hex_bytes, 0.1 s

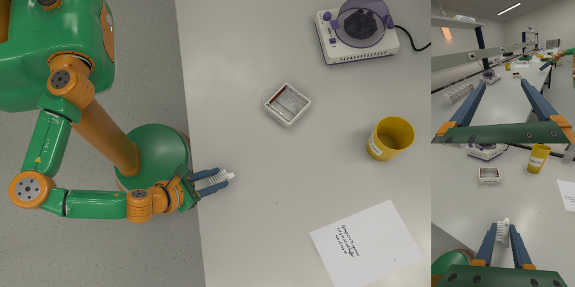R -74 871 241, 64 65 41, 54 0 -84, 28. L -230 659 933, 71 7 -70, -70 4 -71, 80. Camera 914, -9 93 35, 100 9 0

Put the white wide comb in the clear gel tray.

8067FD7F9800800800B6E800800800800800800000
